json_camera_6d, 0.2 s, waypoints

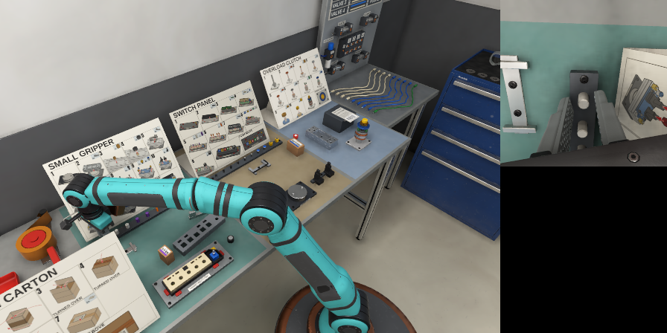R -502 238 1138, 0 74 67, -83 -37 41, 26. Base. Camera 975, 0 -74 -67
{"arm": {"position": [-0.502, 0.238, 1.138], "rotation": [-0.553, 0.559, -0.618, -0.833, -0.372, 0.409], "gripper": 0.026}, "base": [0.000, 0.000, 0.000]}

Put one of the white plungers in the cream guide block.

{"arm": {"position": [-0.501, 0.240, 1.140], "rotation": [-0.553, 0.559, -0.618, -0.833, -0.372, 0.408], "gripper": 0.026}, "base": [0.000, 0.000, 0.000]}
